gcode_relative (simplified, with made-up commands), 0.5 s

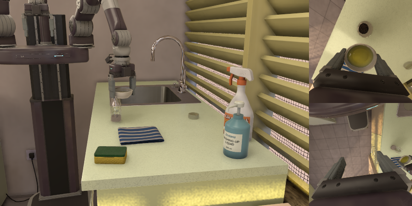R 287 6 1288, 0 0 -100, 0 100 0, 94. L 496 329 1050, -1 0 -100, -32 95 0, 83. Camera 1645 145 1315, -93 26 -26, 27 96 0

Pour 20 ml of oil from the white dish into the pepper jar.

T2 G91 G1 X0.3 Y-0.3 Z-0.1 A0.0 B-0.2 C-0.2 S79.6
